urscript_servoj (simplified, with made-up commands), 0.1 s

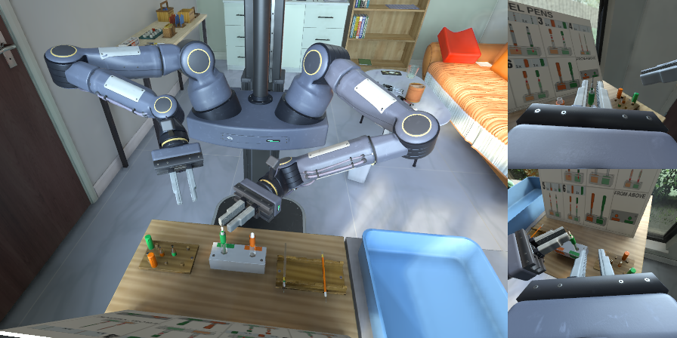R joints 56 68 66 131 28 -48 77, 498 -121 928, 76 35 -55, 42 -91 0, 22. L joints 38 90 44 112 -42 -52 118, 542 -18 904, 82 -57 -1, -57 -82 0, 15. Torso joints 542. Base. Camera 968 84 1401, -78 -8 -62, -11 99 0
right: servoj([0.9810, 1.1955, 1.1499, 2.2906, 0.4867, -0.8354, 1.3426])
right: rq_move(204)
left: servoj([0.6627, 1.5623, 0.7655, 1.9614, -0.7293, -0.9128, 2.0592])
left: rq_move(219)
set_torso([0.542])
set_base([0.000, 0.000, 0.0000])

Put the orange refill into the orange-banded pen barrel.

left: servoj([0.6659, 1.4720, 0.7660, 2.0644, -0.5473, -0.9459, 1.9854])
set_base([0.000, 0.000, -0.0002])
